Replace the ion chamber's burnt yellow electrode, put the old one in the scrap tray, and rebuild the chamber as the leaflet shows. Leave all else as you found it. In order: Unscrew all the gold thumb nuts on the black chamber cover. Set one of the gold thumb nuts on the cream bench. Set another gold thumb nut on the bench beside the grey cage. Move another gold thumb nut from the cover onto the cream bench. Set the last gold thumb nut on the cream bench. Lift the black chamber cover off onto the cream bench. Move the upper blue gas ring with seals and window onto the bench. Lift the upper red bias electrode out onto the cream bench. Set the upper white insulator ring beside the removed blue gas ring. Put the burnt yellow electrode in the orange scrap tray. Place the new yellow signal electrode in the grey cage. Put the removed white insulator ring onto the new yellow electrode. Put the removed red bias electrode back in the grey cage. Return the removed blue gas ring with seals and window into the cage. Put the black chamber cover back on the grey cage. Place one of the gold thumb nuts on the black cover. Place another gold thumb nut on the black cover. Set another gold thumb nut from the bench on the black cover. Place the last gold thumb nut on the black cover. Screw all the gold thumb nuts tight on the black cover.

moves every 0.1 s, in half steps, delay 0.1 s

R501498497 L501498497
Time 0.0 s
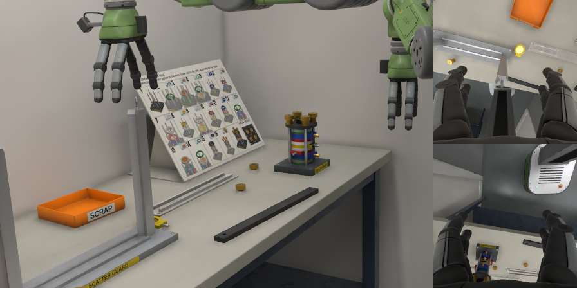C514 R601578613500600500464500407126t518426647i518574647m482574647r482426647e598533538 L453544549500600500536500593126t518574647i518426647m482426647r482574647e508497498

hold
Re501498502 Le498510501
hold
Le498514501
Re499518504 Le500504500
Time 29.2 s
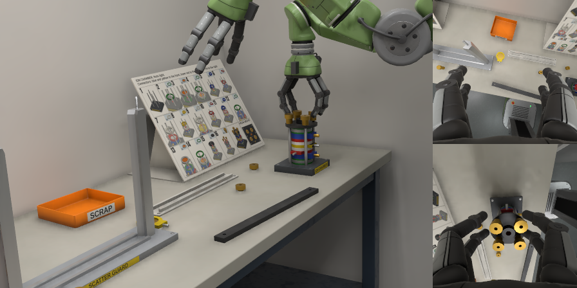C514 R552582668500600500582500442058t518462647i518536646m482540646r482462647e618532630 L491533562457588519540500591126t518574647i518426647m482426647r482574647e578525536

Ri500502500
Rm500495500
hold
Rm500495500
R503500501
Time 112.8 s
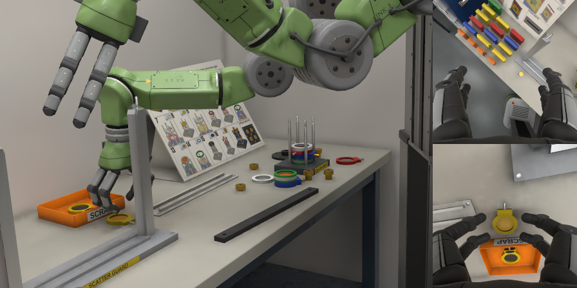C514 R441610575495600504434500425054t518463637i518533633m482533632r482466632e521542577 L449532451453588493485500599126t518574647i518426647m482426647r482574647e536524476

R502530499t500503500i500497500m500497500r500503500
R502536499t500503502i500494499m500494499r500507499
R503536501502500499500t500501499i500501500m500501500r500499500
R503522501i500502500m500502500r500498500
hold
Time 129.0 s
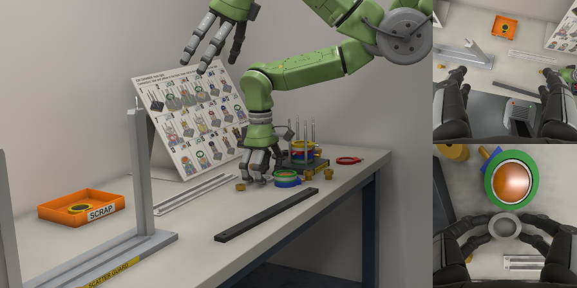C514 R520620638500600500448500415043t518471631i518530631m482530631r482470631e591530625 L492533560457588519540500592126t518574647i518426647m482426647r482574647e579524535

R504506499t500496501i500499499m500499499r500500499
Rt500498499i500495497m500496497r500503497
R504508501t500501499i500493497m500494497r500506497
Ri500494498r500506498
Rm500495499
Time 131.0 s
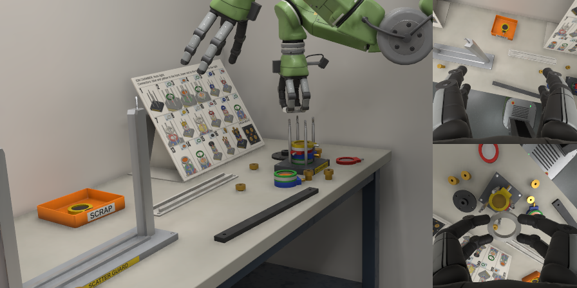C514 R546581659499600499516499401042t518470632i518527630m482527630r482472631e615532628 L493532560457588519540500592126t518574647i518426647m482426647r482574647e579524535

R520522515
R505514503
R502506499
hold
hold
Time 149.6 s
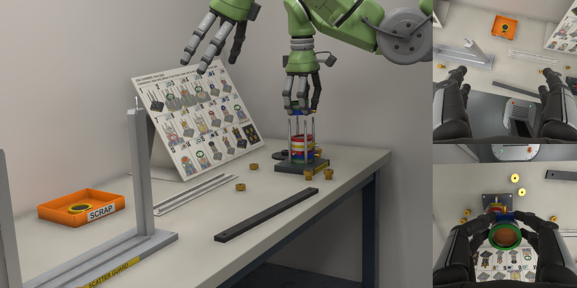C514 R550578656500600499444499417027t518479646i518521646m482533646r482467647e619535626 L492533560457588519540500592126t518574647i518426647m482426647r482574647e579524535

R512512523502500499500
R504510507
hold
hold
hold
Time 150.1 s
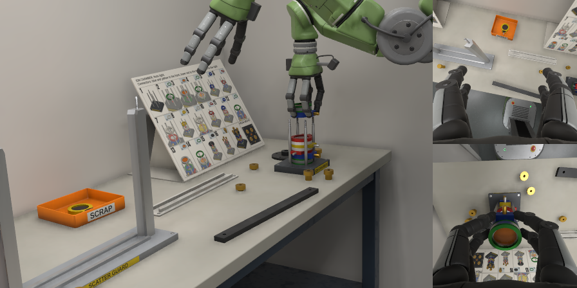C514 R551580659500600500444500417027t518479646i518521646m482533646r482467647e619536627 L492533560457588519540500592126t518574647i518426647m482426647r482574647e579524535

hold
R502502499
R502506499
R502512499
R502518499
R502532499
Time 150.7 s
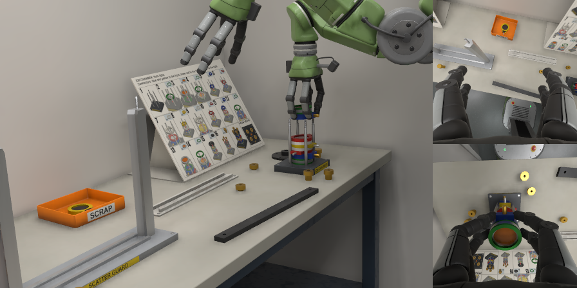C514 R551582659500600500444500417027t518479646i518521646m482533646r482467647e619537627 L493533560457588519540500592126t518574647i518426647m482426647r482574647e579524535

R502546499
R502548499
R502540499
R502522499
R502508499t500505499i500492498m500488498r500512498
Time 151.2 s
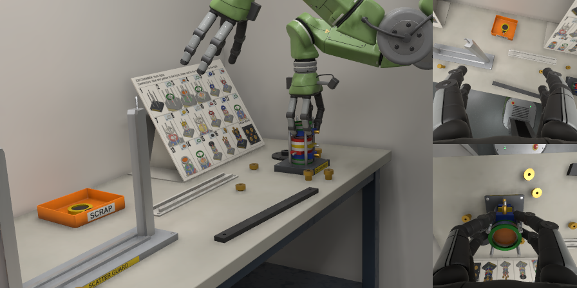C514 R551594659501600500444500417027t518479646i518521646m482533646r482467647e621540626 L493533560457588519540500592126t518574647i518426647m482426647r482574647e579524535

R502502499t500502499i500497499m500496499r500504499
R503502501t500499500i500501500m500501500r500499500
Rt500499500i500501500m500501500r500499500
Rt500498500i500502500m500502500r500498500
Rt500497500i500502500m500502500r500497500
Rt500492500i500508500m500506500r500494500
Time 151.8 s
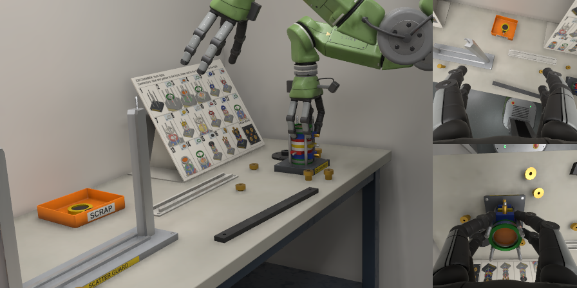C514 R551594659500600500444500417031t519477646i518524646m482535646r482466646e621540626 L493533560457588519540500592126t518574647i518426647m482426647r482574647e579524535

Rt500482500i500517500m500510500r500487500
Ri500519500m500508500r500486500
Rt500491500i500511500m500503500r500493500
Rt500499500i500503500m500498500r500497500
R501488497i500498500m500496500
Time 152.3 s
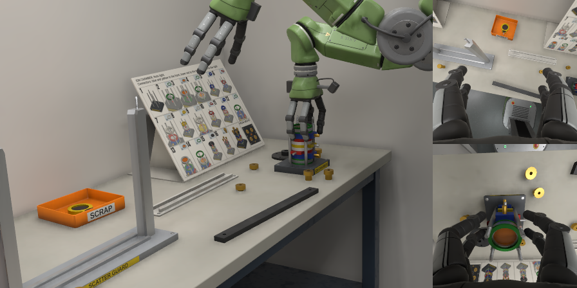C514 R551594659500600500444500417065t519460646i518541646m482544646r482454646e621541626 L492533560457588519540500592126t518574647i518426647m482426647r482574647e579524535

R501466497m500496500
R503438501500498500500r500503500e493476504
R501414502500496500500r500505500
R494406515500492500500t500505500i500495500m500495500r500506500
R485416538500486500500t500511500i500489500m500490500r500510500
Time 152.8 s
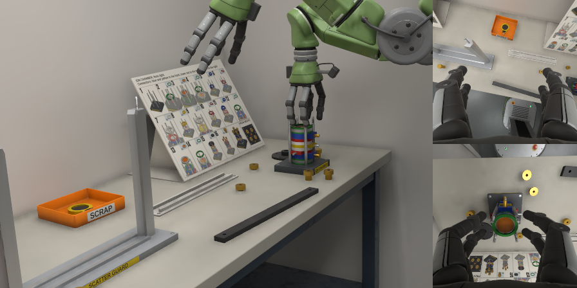C514 R551580659499600501446500416062t519461646i518539646m482540646r482457646e618534627 L493533560457588519540500592126t518574647i518426647m482426647r482574647e579524535

R474450561499482498500t500511500i500488500m500488500r500512500
R466498576499482498500t500504500i500495500m500495500r500512500
R464538583500482500500t500503500i500496500m500495500r500505500
R467560578500482500500r500505500
R472574568501482502500i500497500r500502500
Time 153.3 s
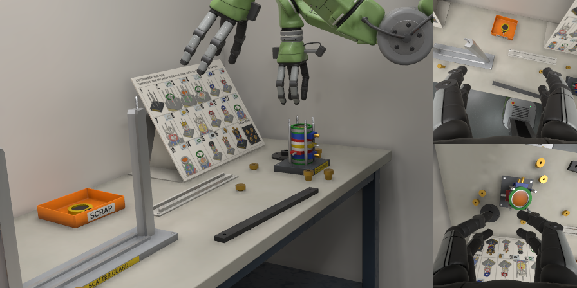C514 R543577678501600499461500408041t519472646i518529646m482529646r482469646e606528639 L492533560457588519540500592126t518574647i518426647m482426647r482574647e579524535

R478580560501480504500t500505499i500492498m500492498r500508498
R481586550503482503500t500499500i500499500m500499500r500500501
R483592539503482503500t500499500r500501500
R488586527501484504500t500498501m500503501r500499501
R493568517501488504500
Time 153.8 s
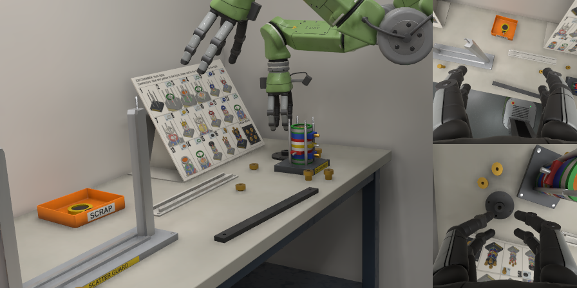C514 R537600692501600499478499403037t519473646i518525646m482526646r482473646e597525649 L493532560457588519540500592126t518574647i518426647m482426647r482574647e579524535

R498544507503492503500i500501500
R500524500
hold
R502500499
hold
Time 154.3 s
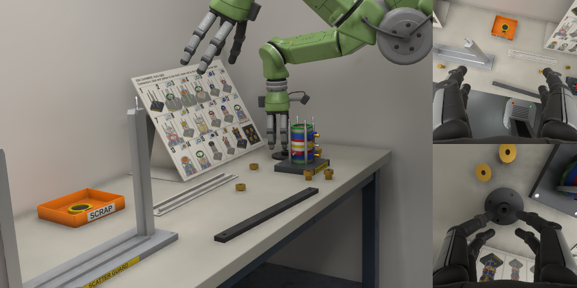C514 R536609694500600500482500402038t519473647i518527646m482526646r482473647e596524650 L493532560457588519540500592126t518574647i518426647m482426647r482574647e579524535

hold
hold
R501500497500492500500
R503500495500484500500
R504500494500476500500
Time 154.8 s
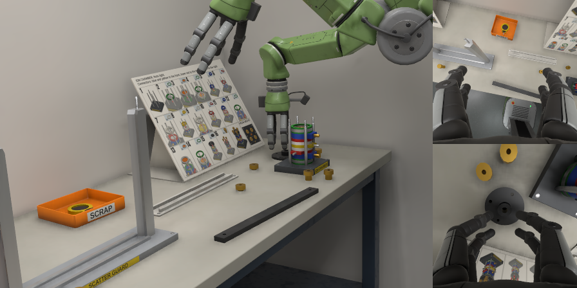C514 R536609694500600500486500401038t519473647i518527646m482526646r482473647e596524650 L492533560457588519540500592126t518574647i518426647m482426647r482574647e579524535

R504500494501468502500
R504502492501464502500
R504504492500464500500
R504502494500464500500
R504502494500464500500
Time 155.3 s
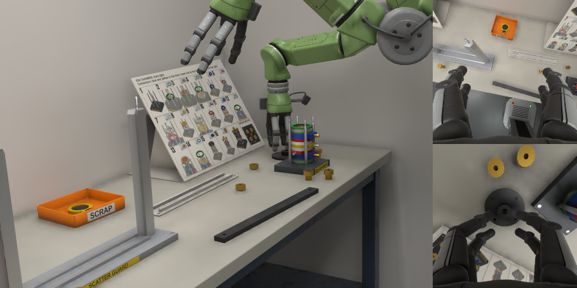C514 R536610692500600500517500402038t519473647i518527646m482527646r482473647e597525649 L493532560457588519540500592126t518574647i518426647m482426647r482574647e579524535

R504502494500464500500
R504502494500466500500
R504502494500472500500
R503502495500480500500
R501512497500490500500
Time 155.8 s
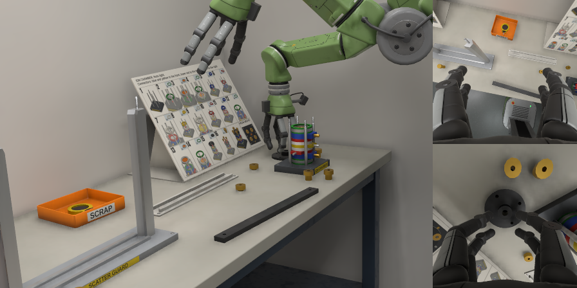C514 R537611691500600500546500411038t519473647i518527646m482527646r482473647e597526648 L493532560457588519540500592126t518574647i518426647m482426647r482574647e579524535

R502522499t500503500i500498500m500498500r500503500
R504518499t500509500i500492500m500492500r500508500
R502506499t500512500i500489500m500488500r500512500
Rt500512500i500488500m500488500r500512500
Rt500501499i500498499m500498499r500502499
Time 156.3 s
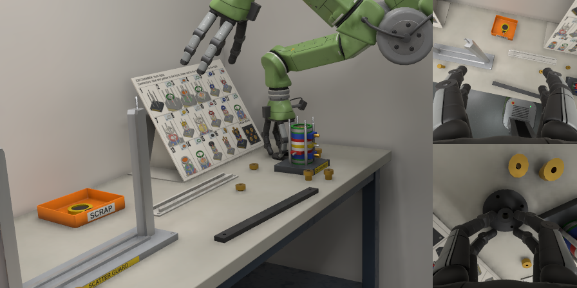C514 R537614691500600500548500412023t519482647i518521647m482519647r482481647e596525649 L492533560457588519540500592126t518574647i518426647m482426647r482574647e579524535

Rt500503498i500493497m500497498r500503498
Rt500507496i500488495m500493496r500507496
Rt500509496r500509496
Rt500511497i500486496m500491497r500509497
R504496499
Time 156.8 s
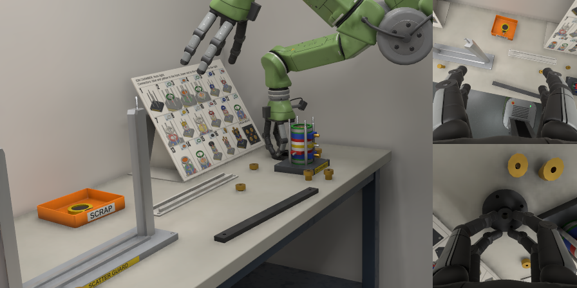C514 R537615691500600500548500412021t519482646i518520646m482510643r482491643e596525649 L492533560457588519540500592126t518574647i518426647m482426647r482574647e579524535

R504480499501504502500t500510497
R502460499501510502500i500485495
R502432499500520500500
R503412497499528498500
R503404491500530500500
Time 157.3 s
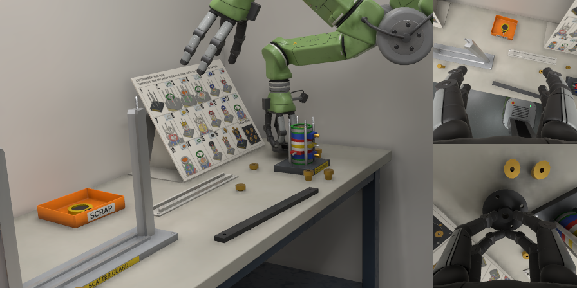C514 R537604691499600500539500408021t519483647i518520647m482507642r482493642e600527647 L493533560457588519540500592126t518574647i518426647m482426647r482574647e579524535

R503404484500532500500
R507408470499532498500
R511416456499532498500
R515430436497532499500
R519448422497532499500
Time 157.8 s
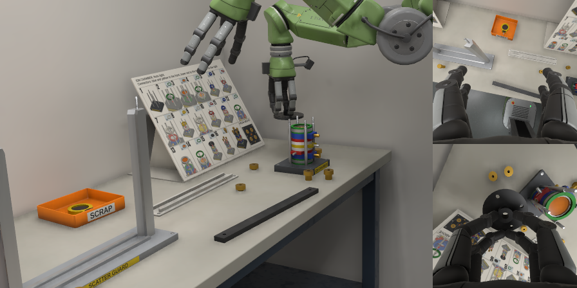C514 R539580683499600501510501400021t519483647i518520647m482507642r482493642e605528640 L492533560457588519540500592126t518574647i518426647m482426647r482574647e579524535

R521472415499532496500
R521492415499530496500
R516508434497524499500
R511516456497518499500
R506518479
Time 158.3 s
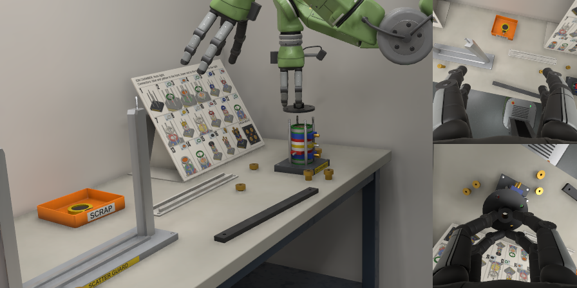C514 R543576663499600501484500401021t519483647i518520647m482507642r482493642e612532630 L493532560457588519540500592126t518574647i518426647m482426647r482574647e579524535

R503512495
R500506500
hold
R504498499
hold
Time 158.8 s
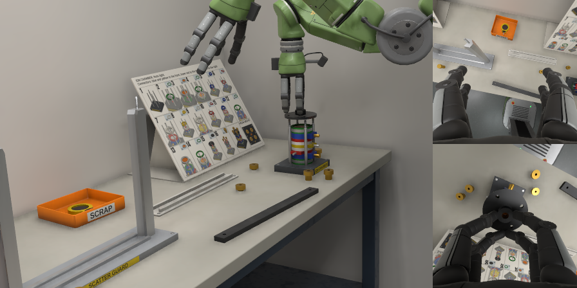C514 R543579662500600500481500402021t519483647i518520647m482507642r482493642e612533630 L492533560457588519540500592126t518574647i518426647m482426647r482574647e579524535

hold
R503500501500502500500
R503502501
R503504501
R503506501
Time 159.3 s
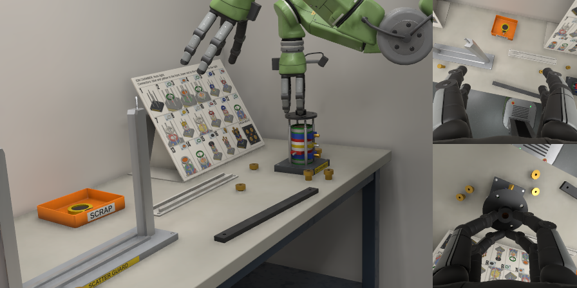C514 R544579662500600500480500402021t519483647i518520647m482507642r482493642e612533630 L492533560457588519540500592126t518574647i518426647m482426647r482574647e579524535

R504506499
R503506497
R502508499
R502508499
R502508499
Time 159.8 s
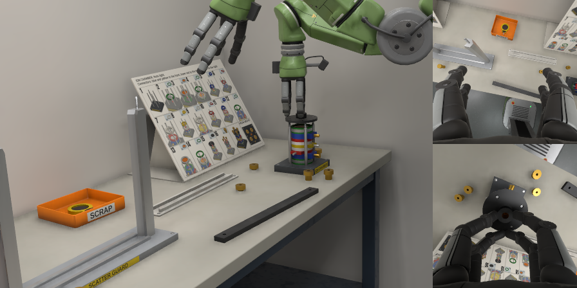C514 R544582662500600500481500402021t519483647i518520647m482507642r482493642e612534630 L493533560457588519540500592126t518574647i518426647m482426647r482574647e579524535

R502508499
R502508499
R502506499
R502504499
R504504499t500507497i500489496
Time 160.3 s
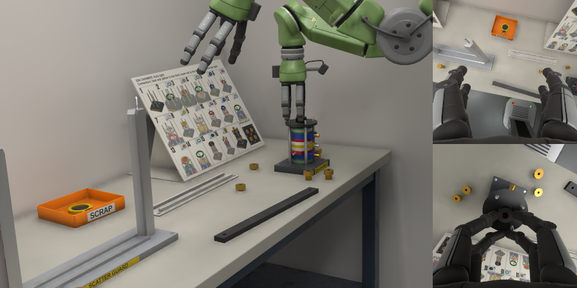C514 R543584662500600500481500402021t519483647i518520647m482507642r482493642e613535630 L492533560457588519540500592126t518574647i518426647m482426647r482574647e579524535

R504504499t500502499i500496499m500499500r500501500
Rt500499500i500501500m500501500r500499500
Rt500499500m500503501r500499500
R504502499t500499500i500502500m500504501r500498500
Rt500498500i500502500m500505501r500498500
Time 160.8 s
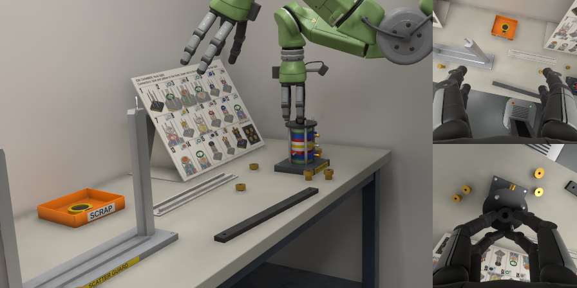C514 R543585662500600500480500402025t519481647i518521647m482506641r482491643e613535630 L492533560457588519540500592126t518574647i518426647m482426647r482574647e579524535

Rt500495500i500506500m500512503r500492501
Rt500495500m500519505r500489503
Ri500503500m500524506r500488503
Ri500499500m500526506r500491502
R504500494m500526506
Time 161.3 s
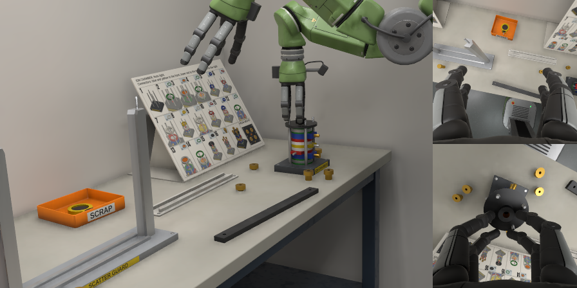C514 R543584663500600500480500402035t519476647i518527647m482518644r482480646e613535630 L492533560457588519540500592126t518574647i518426647m482426647r482574647e579524535

R503484497m500511502r500497501
R502474499501498502500m500496500
R502472499500494500500m500491499
R502476493500484500500m500491499r500499500
R503476484500474500500
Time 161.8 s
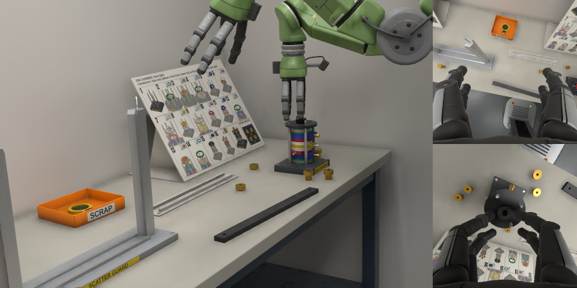C514 R544580662500600500484500401034t519475647i518525647m482529647r482475647e612533630 L493532560457588519540500592126t518574647i518426647m482426647r482574647e579524535

R505476475500470500500
R505480469500466500500
R505488465500464500500
R505496463500466500500
R505500463500466500500e510492486
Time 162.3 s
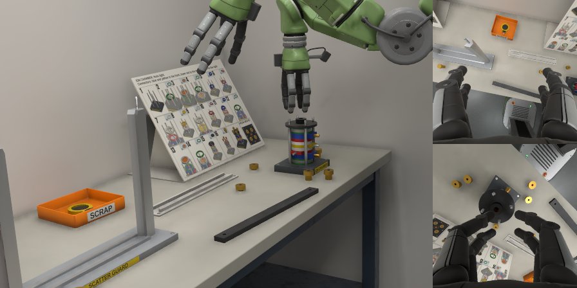C514 R544575654499600500515500401034t519475647i518525647m482525647r482475647e615532626 L493533560457588519540500592126t518574647i518426647m482426647r482574647e579524535

R505506463499464498500
R505510465500466500500
R505514465500466500500
R506516467500466500500
R505518471500466500500
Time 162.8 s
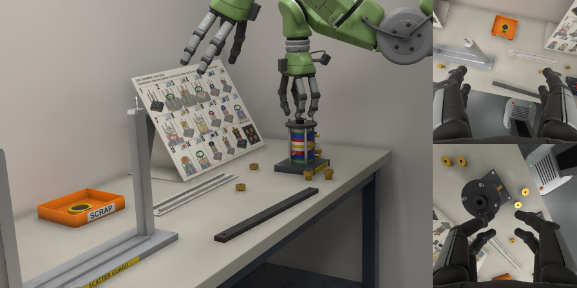C514 R545578644500600500546500411034t519475647i518525647m482525647r482475647e618532622 L492533560457588519540500592126t518574647i518426647m482426647r482574647e579524535

R505522471500464500500
R504526473500464500500
R505534475500468500500
R506548473498474501500
R503564472498484501500
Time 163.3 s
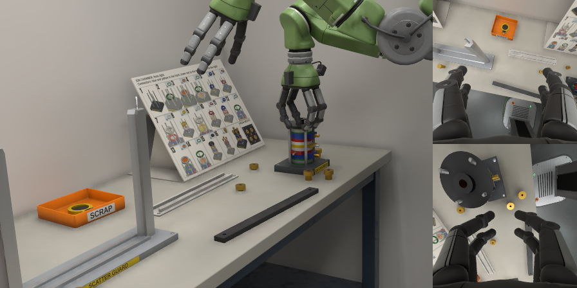C514 R546586637500600500572500430034t519475647i518525647m482525647r482475647e620535620 L492533560457588519540500592126t518574647i518426647m482426647r482574647e579524535

R503582476501492502500
R503582482
R505566490
R503542495
R502522499
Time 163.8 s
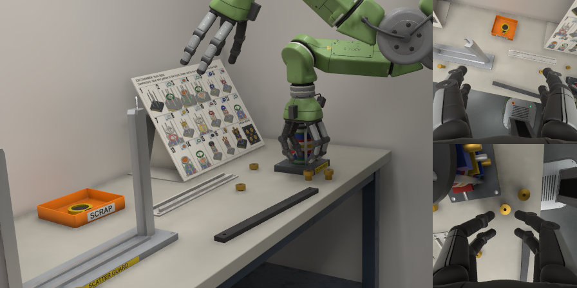C514 R546606632500600501576500435034t519475647i518525647m482525647r482475647e622540619 L492533560457588519540500592126t518574647i518426647m482426647r482574647e579524535

R503508501
hold
hold
hold
R500508500
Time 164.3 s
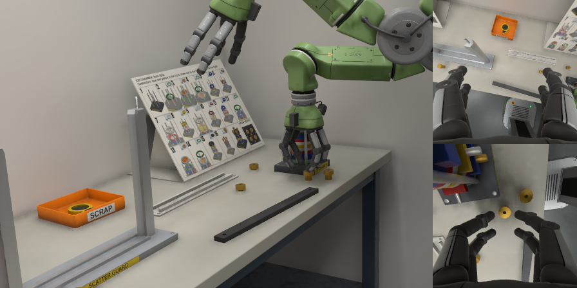C514 R546608632500600500576500435034t519475647i518525647m482525647r482475647e622541619 L493533560457588519540500592126t518574647i518426647m482426647r482574647e579524535

R499520498
R501524497
R504522499t500503500i500497500m500496500r500503500
R502514499t500509500i500491500m500491500r500508500
Rt500512500i500488500m500487500r500512500
